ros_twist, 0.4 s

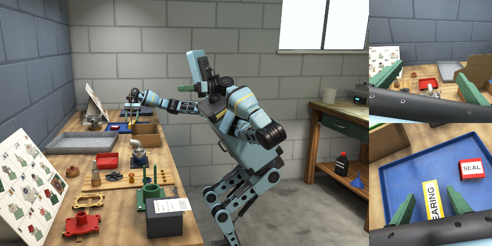R 641 -401 62, 13 60 -79, 98 -21 0, 64. L 409 307 378, 97 -23 -7, -24 -95 -20, 110. Base. Camera 645 1644 578, -18 -95 -26, -98 18 1

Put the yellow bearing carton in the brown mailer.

right_twist: {linear: {x: -0.002, y: 0.001, z: -0.071}, angular: {x: 0.00, y: 0.00, z: -0.01}}
right_gripper: {position: 0.064}
left_twist: {linear: {x: 0.000, y: 0.000, z: 0.000}, angular: {x: 0.00, y: 0.00, z: 0.00}}
left_gripper: {position: 0.110}
cmd_vel: {linear: {x: 0.000, y: 0.000}, angular: {z: 0.000}}
